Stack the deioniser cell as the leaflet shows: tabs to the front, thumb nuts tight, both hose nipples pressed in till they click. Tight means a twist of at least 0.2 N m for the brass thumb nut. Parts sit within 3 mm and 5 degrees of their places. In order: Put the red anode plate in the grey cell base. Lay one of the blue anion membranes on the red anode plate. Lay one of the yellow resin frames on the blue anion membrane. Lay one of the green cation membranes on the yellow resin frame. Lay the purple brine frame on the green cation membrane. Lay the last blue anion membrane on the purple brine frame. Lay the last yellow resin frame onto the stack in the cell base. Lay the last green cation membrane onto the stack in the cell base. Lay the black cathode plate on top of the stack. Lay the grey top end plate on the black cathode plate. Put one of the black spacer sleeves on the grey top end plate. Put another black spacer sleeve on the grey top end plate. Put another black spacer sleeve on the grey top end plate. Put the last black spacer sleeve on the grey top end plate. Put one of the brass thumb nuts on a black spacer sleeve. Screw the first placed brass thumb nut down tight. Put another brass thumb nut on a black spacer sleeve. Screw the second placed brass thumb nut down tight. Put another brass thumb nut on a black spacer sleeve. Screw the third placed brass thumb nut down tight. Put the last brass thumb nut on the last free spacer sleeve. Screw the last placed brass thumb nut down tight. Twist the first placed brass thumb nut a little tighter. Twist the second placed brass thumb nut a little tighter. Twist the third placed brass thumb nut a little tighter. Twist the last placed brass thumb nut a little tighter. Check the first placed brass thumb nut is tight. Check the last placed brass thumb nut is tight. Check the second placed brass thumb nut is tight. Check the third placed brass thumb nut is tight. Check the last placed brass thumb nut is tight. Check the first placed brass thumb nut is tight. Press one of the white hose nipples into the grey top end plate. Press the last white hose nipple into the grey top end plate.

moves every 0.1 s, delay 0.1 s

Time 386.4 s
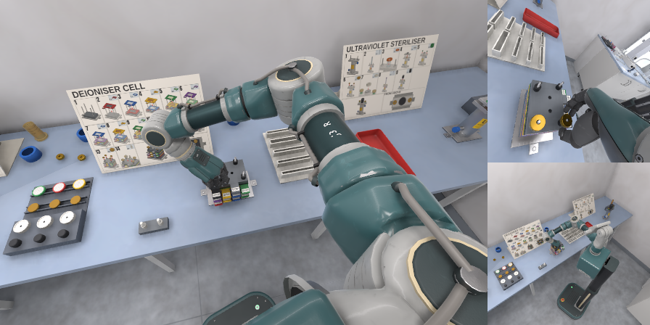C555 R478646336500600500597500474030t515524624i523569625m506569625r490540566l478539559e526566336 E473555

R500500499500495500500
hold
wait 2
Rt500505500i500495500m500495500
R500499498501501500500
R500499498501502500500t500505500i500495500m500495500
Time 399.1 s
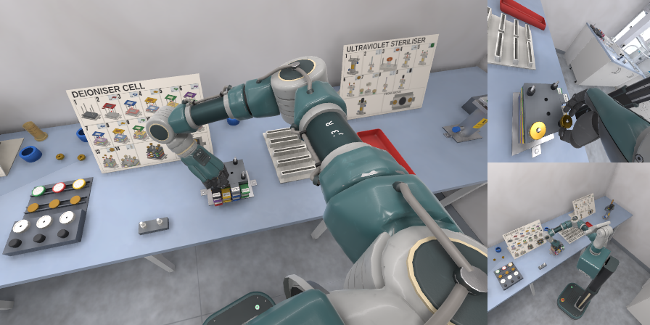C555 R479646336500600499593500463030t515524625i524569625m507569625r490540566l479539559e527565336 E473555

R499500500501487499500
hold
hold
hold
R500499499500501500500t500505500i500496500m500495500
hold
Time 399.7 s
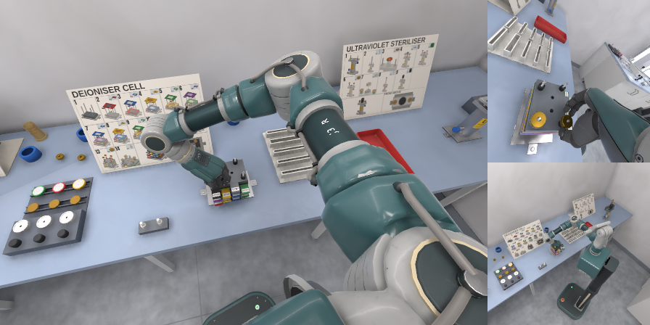C555 R479646336501600500598499478030t515525625i524569625m507569625r490540566l479539559e525564336 E473555

R499499498500502500500t500505500i500495500m500495500
R499500498500502500500t500500499i500495500m500495500
R500500498500502500500i500495500m500495500
R501500498500505500500t500499500i500495500m500495500
R500500498501524501500i500495500m500500499
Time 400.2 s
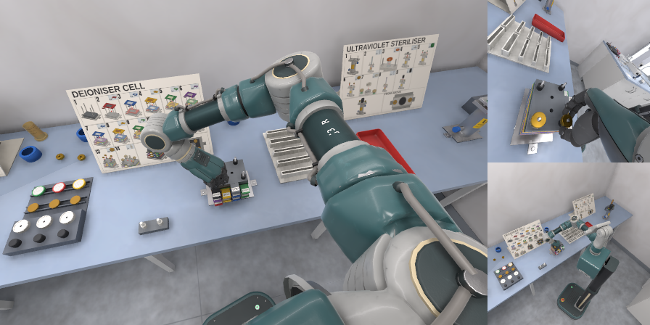C555 R479646336501600500597499476021t515526624i524562625m507562626r490540566l479539559e525564336 E473555

R499500498501545501500i500495500e513509500
R499500499500558501500t501506499i499498499m499496499
R499500498499560501500t502515496i498495498m499492498r500500498l500500498e528509500
R500500498500560501500t503523493i498491496m499488496r500500497
R500499498500560500500t503523493i498490496m499488495l501500497
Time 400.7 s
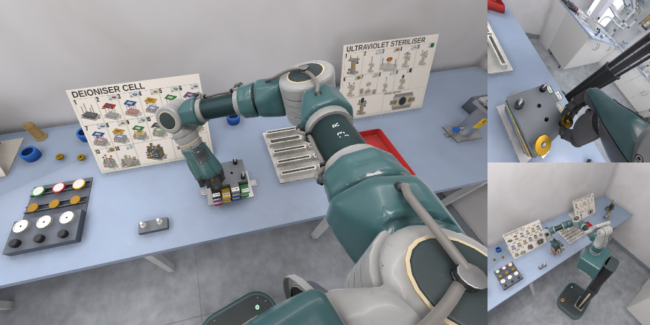C555 R478646336500600500548500412018t515527624i523559625m506560625r490540565l479539558e537569336 E473555

R499499498500560500500t503523493i498489496m500487494r500500497e545504496
R499499499500560501500r500500497l501501498
R499499499501559501500l501501498e551498491
R500500500501559501500m498486494r500500497l500500498
R500500500501559501500i498491497l500500498e547492487
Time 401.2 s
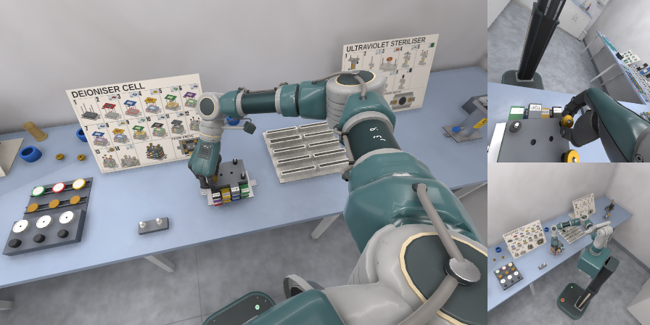C555 R478646336501600500450500413016t512528624i523557625m508561626r490540561l479540555e560569333 E473555

R500499501501557501500
R500499501501548501500t507522493r500501498l500501498e530482491
R500500501501539501500
R500500501501533501500
R500499500501529501500i498490496m500484493r499501499l500501499
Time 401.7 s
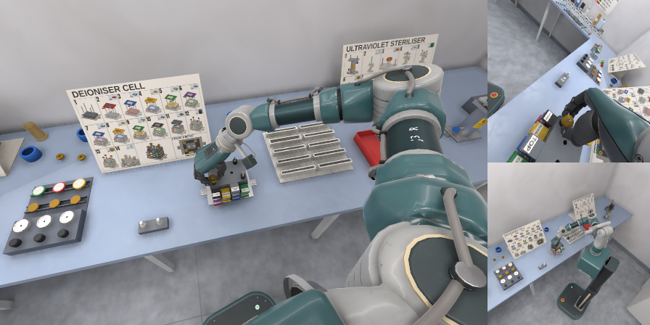C555 R477646336501600499402500479016t513529624i523558625m505561626r491541558l479541552e573563329 E473555

R501499500501519500500
hold
Rt508521493m500484492r500501499
hold
hold
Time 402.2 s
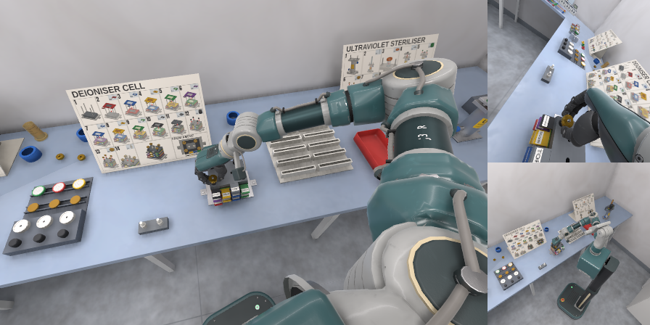C555 R477646336500600499400500501016t512529624i524558625m507562626r490542557l478542551e575562328 E473555

R500499498500500500500
hold
hold
Rt509522493m497483492r500501499
Rt506513497i499494498m498489496r500501500
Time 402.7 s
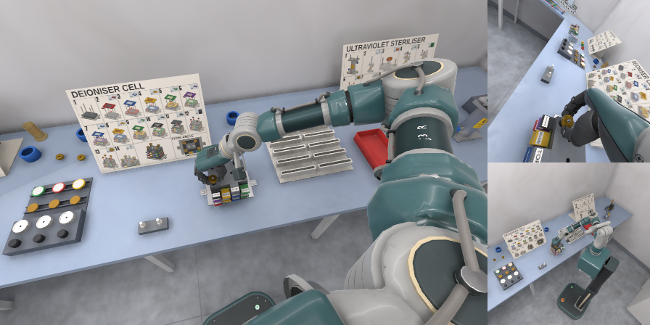C555 R477646336499600498400499502016t512529624i524558625m508562626r490542556l478542551e575562328 E473555

R501499499502499499500t501502500i500499500m500498500r500499500
R501499500502498499500t500499500i500501500m502501500r500499500
Rt500499500i499502500m501502500
R501500500501493499500t500498499i499502499m501501499
R501501499501483499500t500497499i499502499m501502499
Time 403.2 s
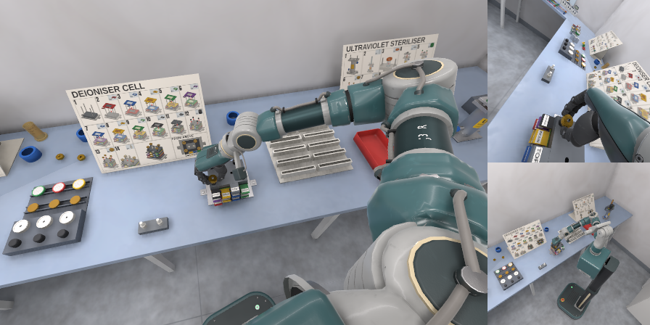C555 R477646336500600499400500500020t512527624i524561626m507564627r490542556l478542551e575562329 E473555

R501501499501474499500t501494500i500508500m500507499r500499502l500499501e495511501
R500500499500469500500t502496501i500509500m499507499r500499506l501497503e495522499
R500500498500463500500t502499501i500509500m499505499l500498505e489532499
R500499497500453499500i500503500m499500500l500499503
R499500497500444499500t501501500i500499500r500500502l500500502
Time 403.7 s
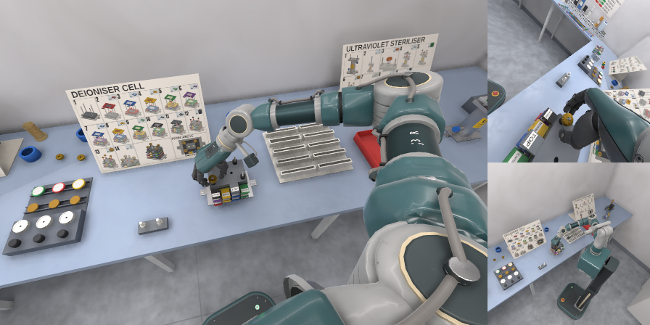C555 R478646336500600500413500451034t514523625i524572625m507572625r490541562l478539555e569571329 E473555

R498499498500441500500r500500502l501500502
R499500498500445499500
R500499499500454499500r500500502
R501499499500466499500r500500502l500500502e468497507
R501499499501477499500
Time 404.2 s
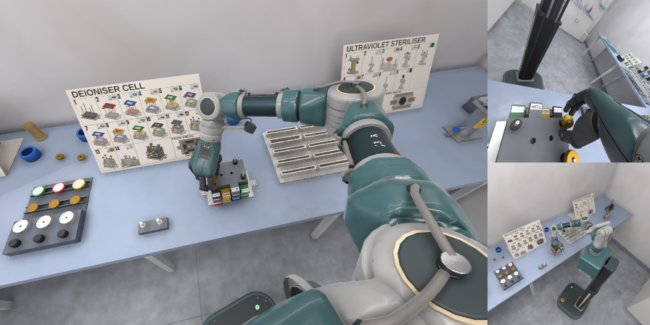C555 R478646336499600499483499401032t515524624i524570625m507570626r490541564l479539558e550574334 E473555

R500500499501487499500
R500500499l500500501
hold
hold
hold
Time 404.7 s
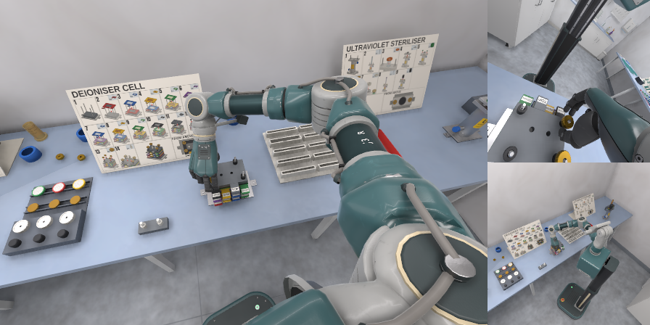C555 R478646336500600500499500400032t515523624i524570625m507570626r490541565l479539560e547573335 E473555

Rt500503500i500498500m500496500
Rt500505500i500495500m500494500
Rt500505500m500494500
Rt500505500i500495500m500494500
Rt500499500i500495500m500494500
Ri500495500m500497499
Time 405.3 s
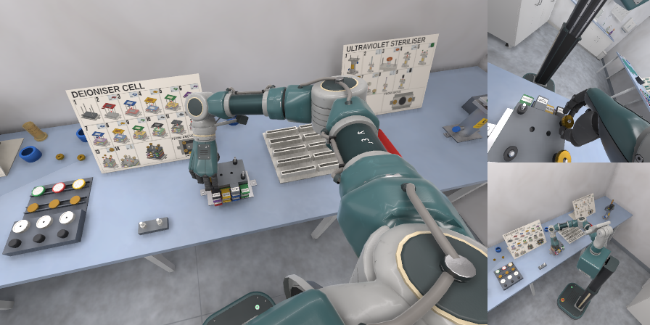C555 R478646336500600500499500400022t515527625i524564625m507563626r490541565l479539560e546573334 E473555

Ri500495500m500499499
Ri500495500
Rt500501500i500495500
hold
Rt501507499i499498499m499497499
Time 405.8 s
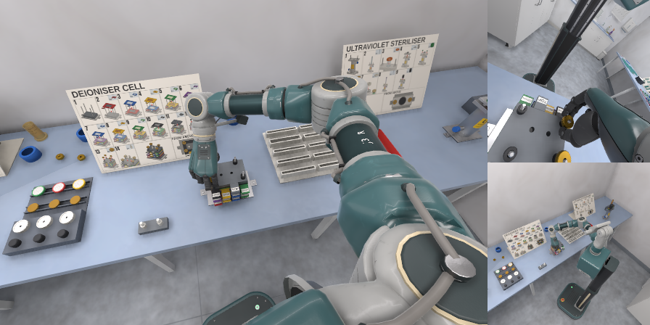C555 R478646336500600500499500400021t515525625i524558626m507563626r490541565l479539560e546573335 E473555

Rt501509498i499498498m499496498r500500497l500500498
Rl501500497
Rt501508498i499496498m500495498
Rt501509498i499495499m500494498r500500497l501501497
hold
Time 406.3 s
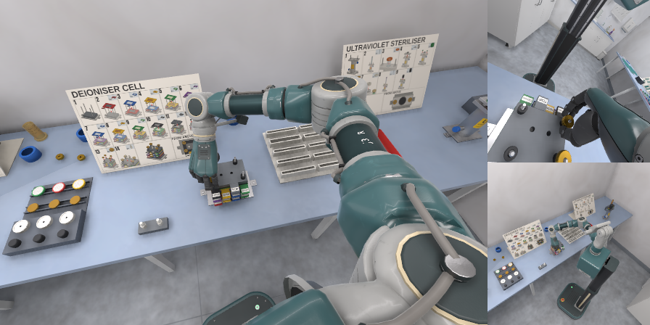C555 R478646336500600500499500400018t515528624i524558625m506562625r490541562l479539556e546573334 E473555

Rt500510498r500500497l500500498
R499499499r500500497l500500498
hold
Rr500501497l500501498
hold
Rt500507498i499496498m500496498
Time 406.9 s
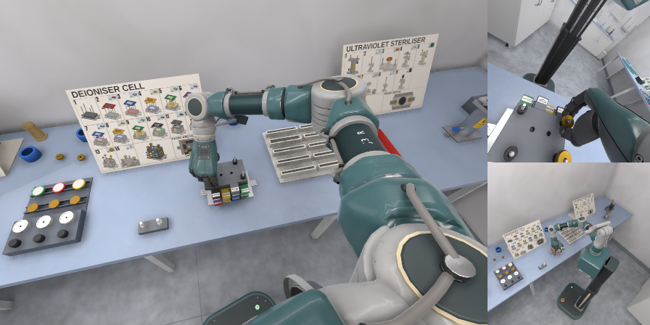C555 R478646336500600500499500400017t515528624i524558625m506562625r491541557l479540552e546573335 E473555

R499499499500501500500t500502500i500499500m500499500r500500501
Rt500499500i500501500m500501500r500499501l500499501
R498499499t500499500i500501500m500501500
R498500499501499500500t500498500i500502500m500502500
Rt500497500i500502500m500502500
Rt500495500i500507500m500505500r500500502l500500501
